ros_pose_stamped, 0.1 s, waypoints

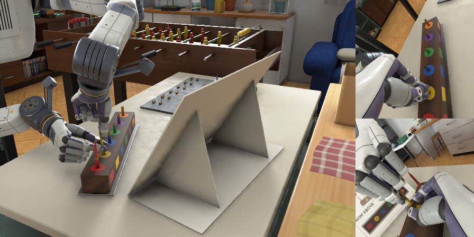R 511 35 72, 77 57 -27, 60 -80 0, 0, tips 16 39 124, 17 56 126, 7 45 63, -11 43 56, -22 42 51. L 513 39 109, -1 0 -100, 89 -46 -1, 0, tips 19 -41 124, 17 -50 125, 6 -44 65, -10 -42 57, -22 -41 52. Base. Camera 1098 -397 448, -58 71 -40, 78 63 0
right_pose: {position: {x: 0.5112, y: 0.0354, z: 0.0722}, orientation: {x: -0.758, y: -0.251, z: -0.572, w: 0.190}}
right_gripper: {position: 0.0000}
right_thumb: {thumb_x: 0.0163, thumb_y: 0.0390, thumb_z: 0.1238}
right_index: {index_x: 0.0167, index_y: 0.0556, index_z: 0.1258}
right_middle: {middle_x: 0.0067, middle_y: 0.0452, middle_z: 0.0625}
right_ring: {ring_x: -0.0106, ring_y: 0.0428, ring_z: 0.0561}
right_little: {little_x: -0.0219, little_y: 0.0417, little_z: 0.0507}
left_pose: {position: {x: 0.5130, y: 0.0390, z: 0.1087}, orientation: {x: -0.854, y: -0.520, z: 0.006, w: 0.001}}
left_gripper: {position: 0.0000}
left_thumb: {thumb_x: 0.0190, thumb_y: -0.0411, thumb_z: 0.1236}
left_index: {index_x: 0.0170, index_y: -0.0499, index_z: 0.1251}
left_middle: {middle_x: 0.0061, middle_y: -0.0440, middle_z: 0.0646}
left_ring: {ring_x: -0.0099, ring_y: -0.0421, ring_z: 0.0571}
left_little: {little_x: -0.0220, little_y: -0.0412, little_z: 0.0518}
base: {forward: 0.0000, left: 0.0000, turn_left: 0.000}

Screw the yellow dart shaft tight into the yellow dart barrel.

right_pose: {position: {x: 0.5108, y: 0.0350, z: 0.0723}, orientation: {x: -0.758, y: -0.251, z: -0.572, w: 0.190}}
right_gripper: {position: 0.0010}
right_thumb: {thumb_x: 0.0163, thumb_y: 0.0420, thumb_z: 0.1228}
right_index: {index_x: 0.0167, index_y: 0.0491, index_z: 0.1238}
right_middle: {middle_x: 0.0067, middle_y: 0.0447, middle_z: 0.0635}
right_ring: {ring_x: -0.0099, ring_y: 0.0423, ring_z: 0.0565}
right_little: {little_x: -0.0213, little_y: 0.0408, little_z: 0.0513}
left_pose: {position: {x: 0.5126, y: 0.0375, z: 0.1089}, orientation: {x: -0.850, y: -0.527, z: -0.001, w: 0.001}}
left_gripper: {position: 0.0036}
left_thumb: {thumb_x: 0.0150, thumb_y: -0.0324, thumb_z: 0.1246}
left_index: {index_x: 0.0155, index_y: -0.0621, index_z: 0.1256}
left_middle: {middle_x: 0.0061, middle_y: -0.0426, middle_z: 0.0733}
left_ring: {ring_x: -0.0100, ring_y: -0.0415, ring_z: 0.0608}
left_little: {little_x: -0.0219, little_y: -0.0393, little_z: 0.0565}
base: {forward: -0.0001, left: 0.0003, turn_left: 0.001}
